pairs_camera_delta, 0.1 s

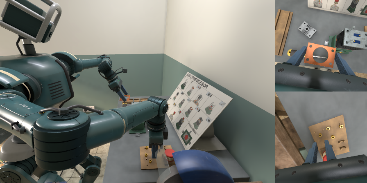R 66 242 552, 1 93 38, 6 -38 92, 22. L -77 28 848, 51 79 33, -1 39 -92, 83. Base. Camera 497, -1 -93 -38

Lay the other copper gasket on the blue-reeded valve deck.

R: position x=+0 y=+0 z=+0 | L: position x=+1 y=+1 z=-55 rotation rx=-0.7 ry=-1.5 rz=-0.3 grip=-3
